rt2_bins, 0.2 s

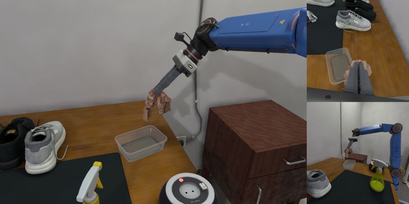R 540 -675 208, 66 -11 -74, -18 -98 -1, 3. Camera 772 84 562, -25 -86 -45, -96 27 1

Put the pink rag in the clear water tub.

0 154 153 128 127 129 140 245
